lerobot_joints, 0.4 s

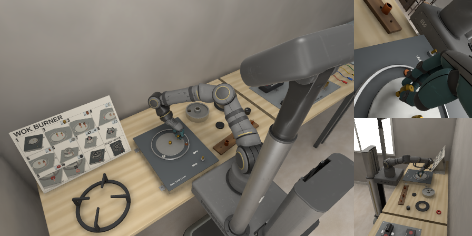R joints 21 64 61 80 -40 105 -153, 422 88 77, -2 -3 -100, -95 -32 3, 6, tips 13 31 104, 20 49 105, 5 50 105. Torso joints 578. Base. Camera -193 494 938, 59 -39 -71, -55 -83 -1
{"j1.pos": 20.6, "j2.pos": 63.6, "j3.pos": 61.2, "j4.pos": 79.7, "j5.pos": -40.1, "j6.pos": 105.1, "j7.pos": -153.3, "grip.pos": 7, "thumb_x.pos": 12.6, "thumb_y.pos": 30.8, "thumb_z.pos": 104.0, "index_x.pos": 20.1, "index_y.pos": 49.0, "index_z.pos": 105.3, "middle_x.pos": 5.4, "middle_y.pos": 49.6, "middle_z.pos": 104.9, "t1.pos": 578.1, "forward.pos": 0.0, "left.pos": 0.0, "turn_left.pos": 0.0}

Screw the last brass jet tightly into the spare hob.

{"j1.pos": 18.8, "j2.pos": 65.6, "j3.pos": 59.5, "j4.pos": 77.5, "j5.pos": -40.9, "j6.pos": 105.7, "j7.pos": -153.4, "grip.pos": 0, "thumb_x.pos": 14.6, "thumb_y.pos": 44.8, "thumb_z.pos": 98.8, "index_x.pos": 18.4, "index_y.pos": 41.0, "index_z.pos": 102.3, "middle_x.pos": 4.4, "middle_y.pos": 42.6, "middle_z.pos": 101.9, "t1.pos": 578.1, "forward.pos": -0.1, "left.pos": 0.0, "turn_left.pos": 0.0}
